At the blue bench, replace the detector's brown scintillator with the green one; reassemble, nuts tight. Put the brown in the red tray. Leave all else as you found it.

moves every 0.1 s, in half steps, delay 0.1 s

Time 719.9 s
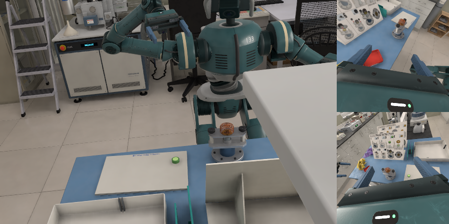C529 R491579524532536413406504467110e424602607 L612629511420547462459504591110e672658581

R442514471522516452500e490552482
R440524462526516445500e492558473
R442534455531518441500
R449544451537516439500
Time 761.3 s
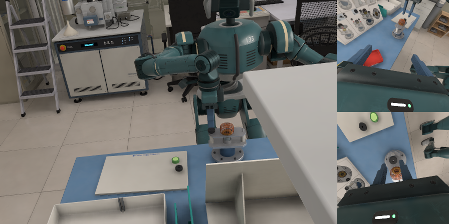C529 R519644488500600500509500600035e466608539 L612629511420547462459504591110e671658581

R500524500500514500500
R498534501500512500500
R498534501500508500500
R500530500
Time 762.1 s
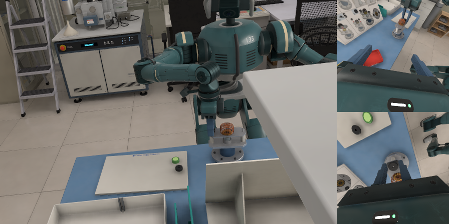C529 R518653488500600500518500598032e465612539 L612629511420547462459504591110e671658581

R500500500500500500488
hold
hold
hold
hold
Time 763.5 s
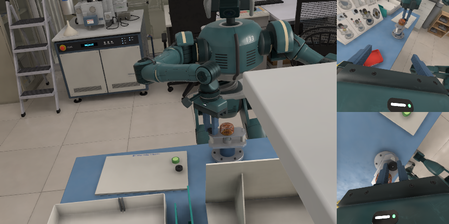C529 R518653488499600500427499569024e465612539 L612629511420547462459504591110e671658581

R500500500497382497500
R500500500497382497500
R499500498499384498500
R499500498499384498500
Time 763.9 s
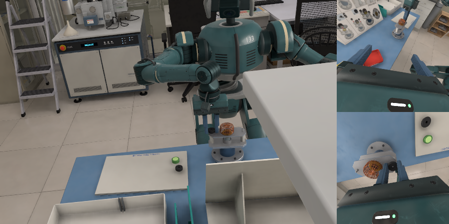C529 R519653488500600500400500490024e465613539 L612629511420547462459504591110e671658581

R499500498499382498500
R499500498499382498500
R499500498499382498500
R499500498499382498500
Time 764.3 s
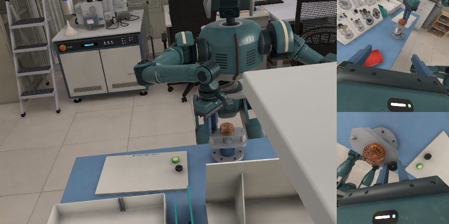C529 R519653488500600500441500419024e465614539 L612629511420547462459504591110e671658581

R499500498499384498500e498494501
R499500498500384500500
R499500498497382500500
R499500498497382500500
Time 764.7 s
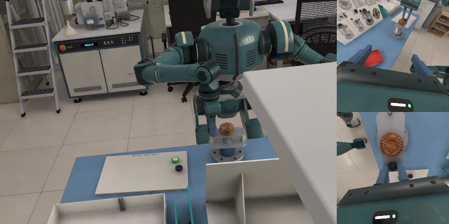C529 R519653488500600500522500402024e465614539 L612629511420547462459504591110e671658581

R499500498499382498500
R499500498499382498500
R499500498499382498500
R499500498497384500500
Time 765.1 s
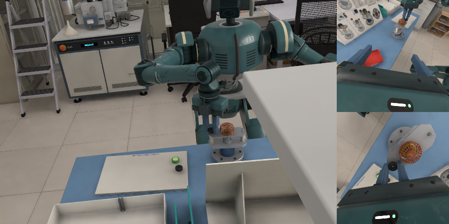C529 R519653488500600500588500453024e465614538 L612629511420547462459504591110e671658581

R499500498499384498500
R499500498499390498500
R499500498499430498500
R499500498499472498500
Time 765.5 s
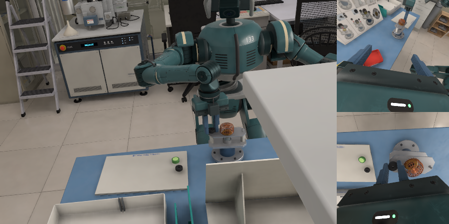C529 R519653488499600500596500530024e465615538 L612629511420547462459504591110e671658581

hold
hold
R499500498500512500515
R499500498500530500506
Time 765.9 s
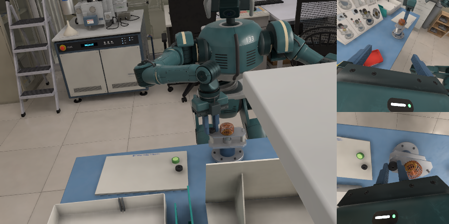C529 R519653488500600500594500534024e465615538 L612629511420547462459504591110e671658581

R499500498500566500500
R502500499502600499500
R502500499502616499500
R501500502501618502500
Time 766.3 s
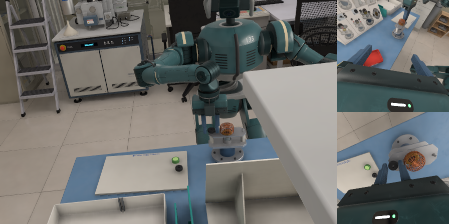C529 R518653488500600500598500481030e465615538 L612629511420547462459504591110e671658581

R501500502501618502500e497494503
R500500500500618500500
R499500498500618500500
R500500500501618502500
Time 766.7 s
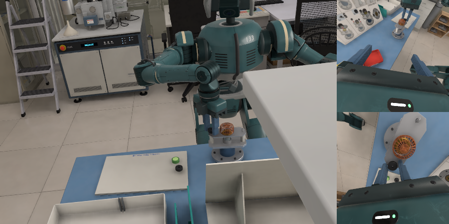C529 R518653488500600500550500413030e465614538 L612629511420547462459504591110e671658581

R500500500503618500500
R500498500500618500500
R500500500500620500500
R500500500501620502500
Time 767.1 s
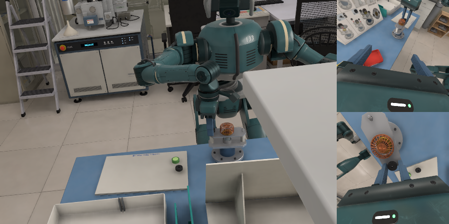C529 R518653488500600500468500405030e465614538 L612629511420547462459504591110e671658581

R500500500503618500500e500490503
R500500500501618502500
R500500500500618500500
R500498500500618500500
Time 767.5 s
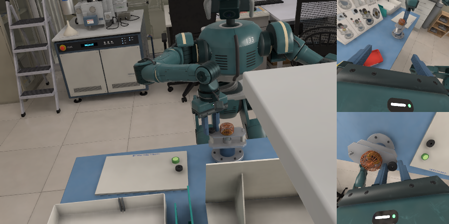C529 R518653488500600500407500463030e465613539 L612629511420547462459504591110e671659580

R498500501501618502500
R500500500501618502500
R501500502501618502500
R500500500500610500491
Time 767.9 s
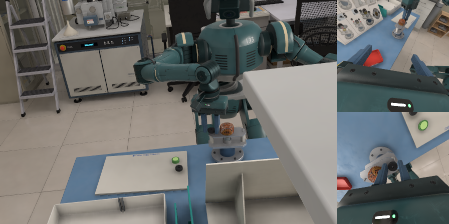C529 R518653488500600500411500546030e465612539 L612629511420547462459504591110e671659580

R500500500500564500500
R500500500500506500500
R500500500500446500500
R500500500500404500500
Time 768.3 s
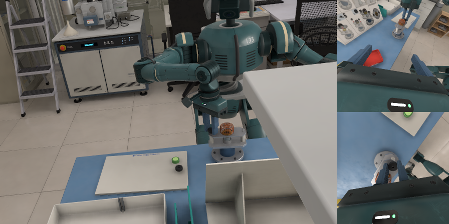C529 R518653488500600500430500571024e465612539 L612629511420547462459504591110e671659580

R500500500499384498496
R500500500499380498500
R500500500499380498500
R500500500499380498500
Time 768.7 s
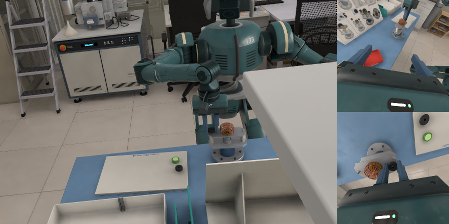C529 R519653488500600500400500496024e465613539 L612629511420547462459504591110e672659580

R498500501499380498500
R498500501499380498500
R497500500499380498500e496496501
R497500500500380500500
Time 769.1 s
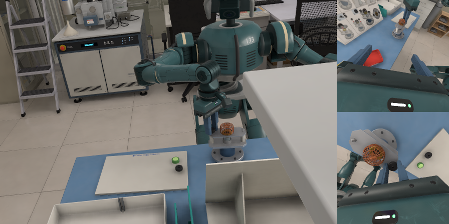C529 R519653488500600500438500421024e465614539 L612629511420547462459504591110e672659580

R497500500500382500500
R497500500499382498500
R497500500497382500500
R496500498497380500500
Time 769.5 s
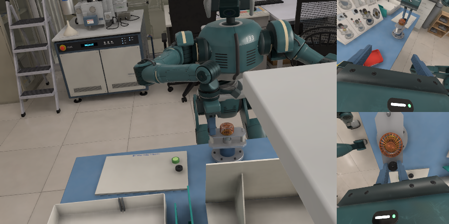C529 R519653488501600500520500402024e465614539 L612629511420547462459504591110e671658581

R497500497497380500500
R497500497497380500500
R497500497497382500500
R497500497497382500500
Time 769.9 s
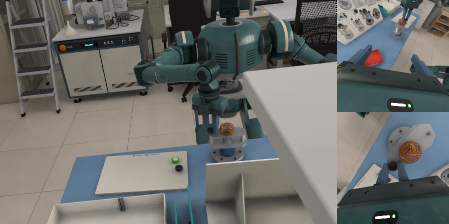C529 R519653488500600500587500452024e465614538 L612629511420547462459504591110e671658581

R497500497499380498500
R497500497499388498500
R499500496499430498500
R500500497499472498500
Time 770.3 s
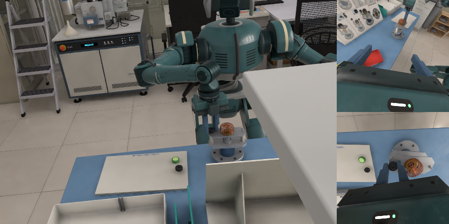C529 R519653488500600500595500530024e465615538 L612629511420547462459504591110e671658581

hold
hold
R500500497500514500514
R500500497500532500506
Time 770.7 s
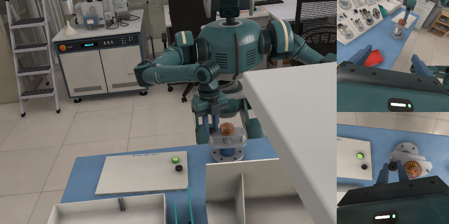C529 R518653488500600500594500535024e465615538 L612629511420547462459504591110e671658581

R499500498500566500500
R500500500500598500500
R500500500500614500500
R500500500500618500500e498492501
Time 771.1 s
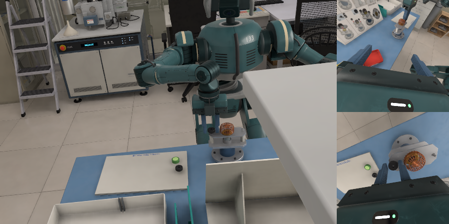C529 R518652488500600500598500481030e465615538 L612629511420547462459504591110e671658581

R500500500501618502500
R500498500501618502500
R500500500500618500500
R500500500500618500500
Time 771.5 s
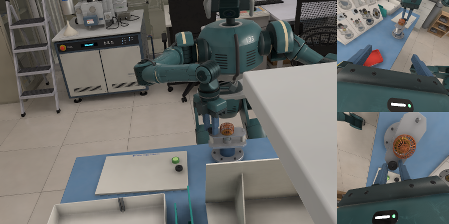C529 R518652488500600500550500413030e465614538 L612629511420547462459504591110e671658581

R500500500502618499500
R500500500503618500500
R500500500501620502500
R500500500501620502500
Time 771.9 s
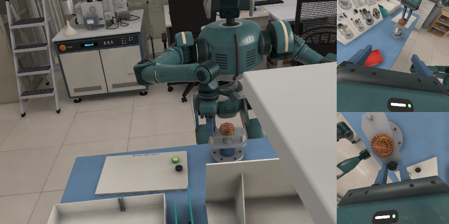C529 R518652488500600500467500405030e465614539 L612629511420547462459504591110e671658581

R500500500500618500500
R500500500500618500500
R500500500501618502500
R500500500501618502500
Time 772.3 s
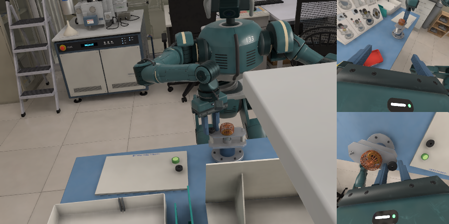C529 R518652488500600500407500463030e465614539 L612629511420547462459504591110e671658581

R500500500501618502500e497494503
R500500500500618500500
R501500502500618500500
R500502500502610499491
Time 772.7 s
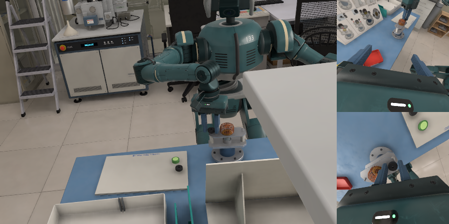C529 R518652488500600499411500546030e465613539 L612629511420547462459504591110e671658581

R500500500502564499500
R500498500500506500500
R500498500500446500500
R500498500500404500500
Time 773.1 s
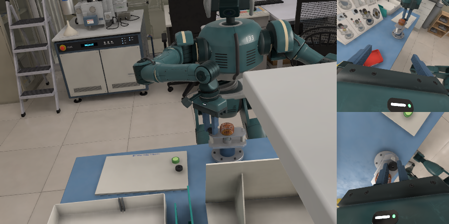C529 R518653488500600500430500571024e464613539 L612629511420547462459504591110e671658581

R500498500500384500496
R500498500497380500500
R500498500497380500500
R500498500499380498500
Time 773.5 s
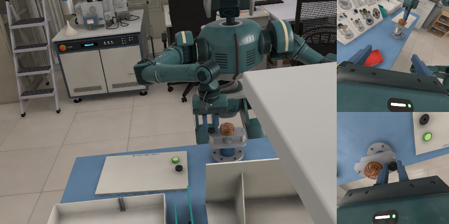C529 R519653488500600500400500496024e465613538 L612629511420547462459504591110e671658581

R498498501499380498500
R498498501499380498500
R497498500499380498500e497496503
R497498500500380500500
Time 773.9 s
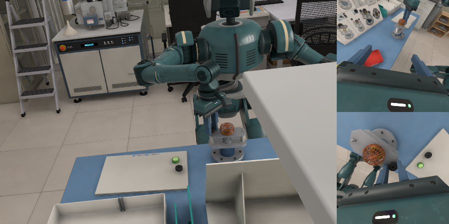C529 R519652488500600500438500421024e465614539 L612629511420547462459504591110e671658581

R497498500498382501500
R497498500497382500500
R497498500499380498500
R499498498500380500500
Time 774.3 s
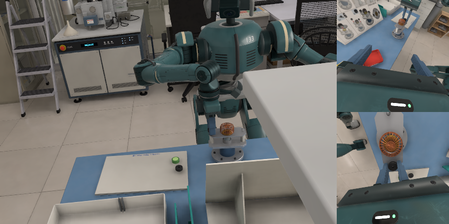C529 R519652488500600500519500402024e465614539 L612629511420547462459504591110e671658581

R499498498498380501500
R499498498497382500500
R499498498499382498500
R499498498499380498500
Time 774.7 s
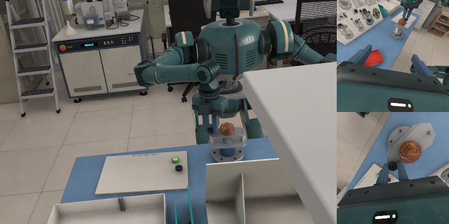C529 R519652488500600500587500451024e465615538 L612629511420547462459504591110e671658581

R499498498499380498500
R499498498497388500500
R499498498499428498500
R499498498499472498500
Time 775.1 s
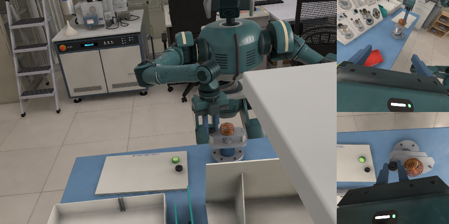C529 R519652488500600500595500530024e465615538 L612629511420547462459504591110e671658581

hold
hold
R499498498500514500515
R499498498500530500506
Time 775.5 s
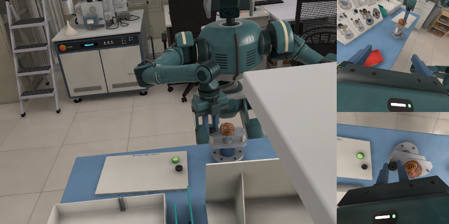C529 R519652488500600500594500534024e465615538 L612629511420547462459504591110e671658581

R502500499500564500500e497494503
R503500500500598500500
R500500500500616500500
R498502501501618502500
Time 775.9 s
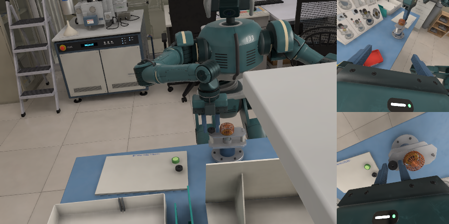C529 R519652488500600500598500481030e465614538 L612629511420547462459504591110e671658581

R500500500503618500500
R500500500502618499500
R500500500500618500500
R500500500501618502500
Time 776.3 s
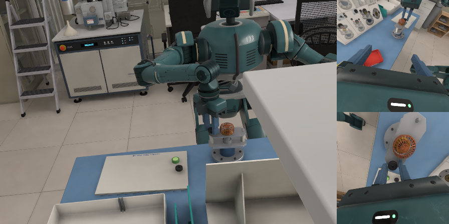C529 R518652488500600500550500413030e465614538 L612629511420547462459504591110e671658581

R500500500501618502500
R500500500500620500500e498492501
R500500500500620500500
R500498500501618502500
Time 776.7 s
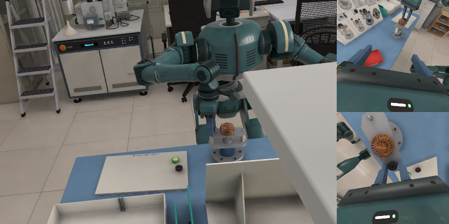C529 R518652488500600499467499406030e465614539 L612629511420547462459504591110e671658581

R500500500503618500500
R500500500500618500500
R500500500500618500500
R500500500501618502500
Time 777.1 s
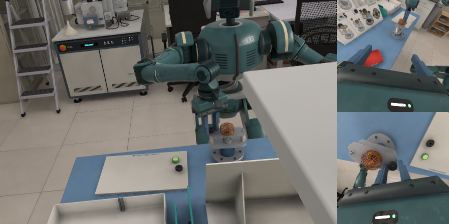C529 R518652488500600500407500463030e465613539 L612629511420547462459504591110e671658581

R500500500503618500500
R500500500500618500500
R500500500500620500500
R500500500501610502491
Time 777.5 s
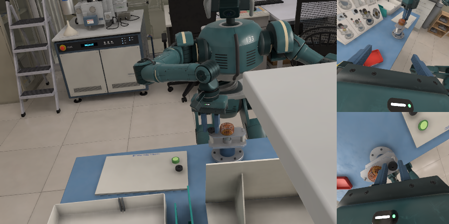C529 R518652488500600499411500546030e465613539 L612629511420547462459504591110e671658581

R500500500501564502500
R500500500500506500500
R500500500500446500500
R500500500500404500500
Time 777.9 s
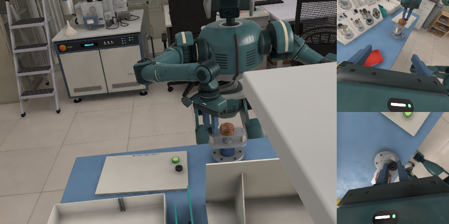C529 R518652488500600500430500571024e465613539 L612629511420547462459504591110e671658581

R500500500499384498496e498496501
R500500500499380498500
R500500500499380498500
R500500500499380498500
